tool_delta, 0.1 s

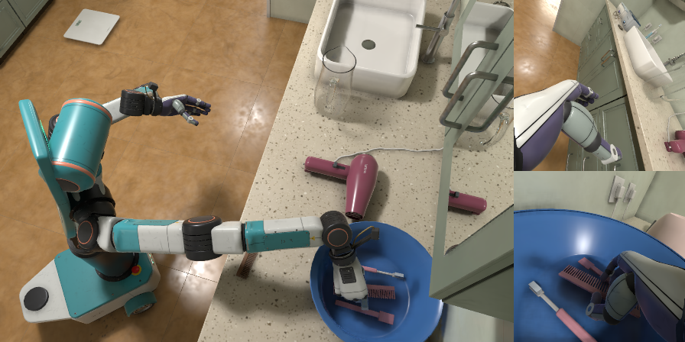R 251 1058 221, 39 92 0, 2 0 -100, 8, tips 17 27 104, 18 67 105, 7 33 79, -8 30 71, -17 31 63. L -210 1042 786, 87 29 -40, -26 -43 -87, 93, tips 15 10 122, 21 -103 119, 4 -105 123, -13 -106 119, -28 -101 98. Camera 1937, -2 88 48, 100 3 0

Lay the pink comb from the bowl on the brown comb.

R500500496500500500498t500501499i500497499m500500500r500499499l501500501 L500500500
